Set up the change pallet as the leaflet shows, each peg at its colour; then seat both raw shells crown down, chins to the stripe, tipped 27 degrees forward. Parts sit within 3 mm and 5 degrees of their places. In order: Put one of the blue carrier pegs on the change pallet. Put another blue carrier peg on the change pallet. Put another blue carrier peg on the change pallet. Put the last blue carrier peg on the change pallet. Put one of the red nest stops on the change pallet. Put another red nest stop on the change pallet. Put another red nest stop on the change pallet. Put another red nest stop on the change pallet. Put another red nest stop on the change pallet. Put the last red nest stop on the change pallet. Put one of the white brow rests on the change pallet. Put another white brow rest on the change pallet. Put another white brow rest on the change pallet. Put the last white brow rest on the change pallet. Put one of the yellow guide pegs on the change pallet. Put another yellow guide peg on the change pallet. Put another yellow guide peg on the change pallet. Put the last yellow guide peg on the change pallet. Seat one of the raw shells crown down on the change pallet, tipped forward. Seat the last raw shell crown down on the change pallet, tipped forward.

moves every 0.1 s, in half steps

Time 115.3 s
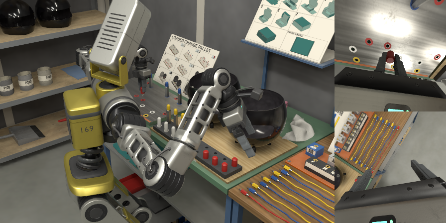C528 R556646483549587490480500402110e493649451 L465715725500600499559499419021e400655693

L501528514
hold
L500500500
L500500500
hold
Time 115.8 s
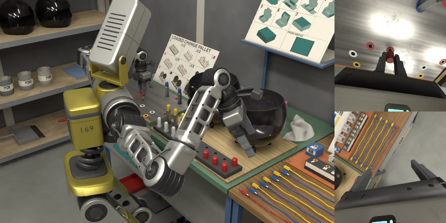C528 R556646483549587490480500402110e493649451 L464720728500600500559500419021e401655694

hold
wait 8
L500506500
L500514500
L500518500
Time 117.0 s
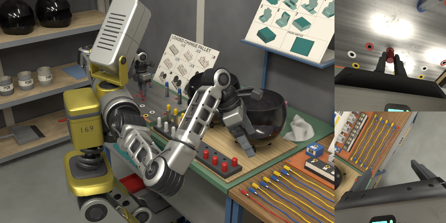C528 R556646483549587490480500402110e493649451 L464722728500600500559500419021e402655694

L500520500
L500526500
L500528500
L500518500
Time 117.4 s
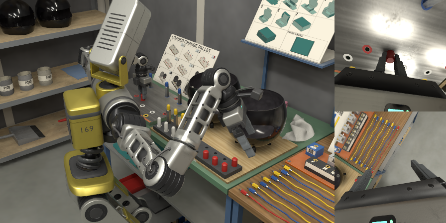C528 R556646483549587490480500402110e493649451 L464727728500600500559500419021e403655694

hold
hold
hold
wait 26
L500504500500500500514
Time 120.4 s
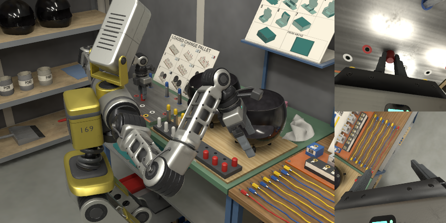C528 R556646483549587490480500402110e493649451 L464727728500600500559500419024e403655694

hold
hold
hold
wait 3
L500476497
